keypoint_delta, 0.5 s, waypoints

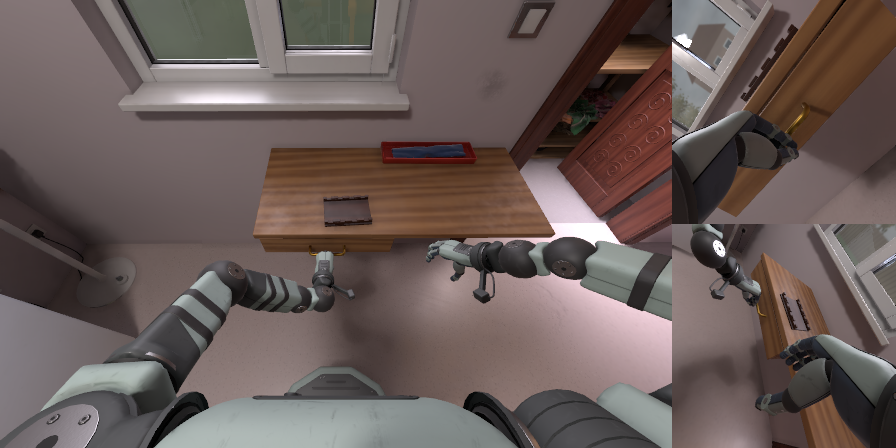R 270 605 285, 0 100 -1, -64 0 77, 59, tips 12 4 105, 18 75 106, 3 75 105, -11 76 102. L -27 800 404, 0 88 48, 0 48 -88, 0, tips 13 -36 104, 18 -45 105, 4 -37 103, -10 -41 102. Base. Head 0 55. Camera 1513, 0 82 57, 100 0 0

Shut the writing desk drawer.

R500500501503501496497501503t500500500i500500500m500500500r500500500 L496496467501501498501501498t499496499i499501500m500497502r500499500 B500500500 E501500
